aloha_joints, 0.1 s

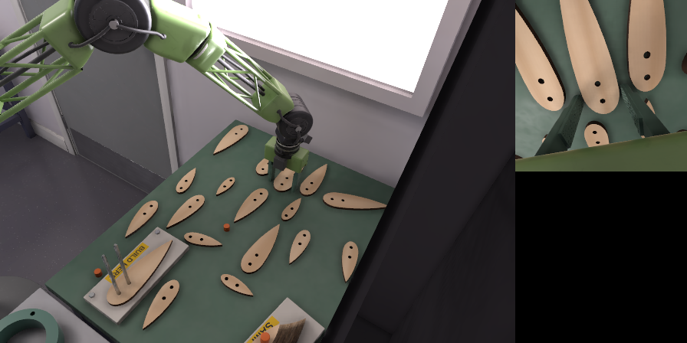R joints -8 56 78 0 46 -44, 1009 136 5, 0 0 -100, 79 -61 0, 65. Torso joints 605. Camera 814 -639 827, 11 71 -70, 99 -11 4
[-0.143, 0.975, 1.366, -0.003, 0.802, -0.774, 0.63, 0.605]

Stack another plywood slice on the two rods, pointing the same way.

[-0.143, 0.976, 1.366, -0.003, 0.801, -0.774, 0.51, 0.605]
